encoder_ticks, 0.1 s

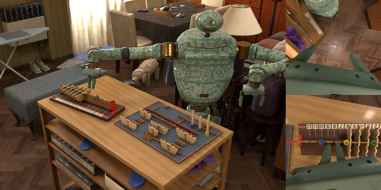R joints 125 120 -95 87 -137 111 -50, 224 -728 143, 27 -11 -96, -35 -94 0, 16. L joints 98 60 -93 132 121 -106 105, 371 235 95, 0 0 -100, 0 100 0, 110. Torso joints 303. Base. Camera 1999 -392 1016, -88 -1 -47, 0 100 -1
3474,3417,973,3043,487,3316,1483,16,3161,2734,987,3549,3420,844,3245,110,303,0,0,2048

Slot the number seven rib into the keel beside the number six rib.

3486,3396,934,3090,524,3305,1462,16,3160,2735,987,3549,3419,845,3244,110,304,0,0,2048
